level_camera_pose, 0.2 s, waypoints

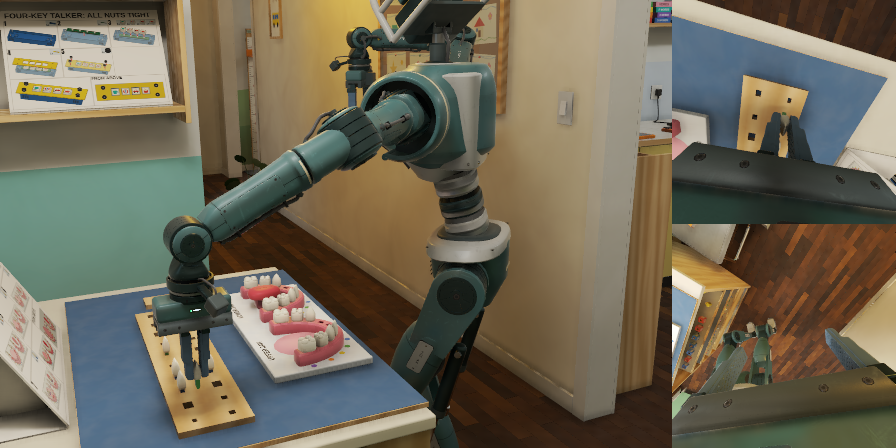R 65 206 2034, 0 100 0, 36 0 93, 110. L -226 487 978, -1 100 1, -92 -1 -40, 12. Base. Camera 1371, -1 26 97, 100 2 0
R516552758500600500536500593110 L444622495499600501408499460012 B500500500

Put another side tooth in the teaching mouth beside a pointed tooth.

L451618503499600501411500454008
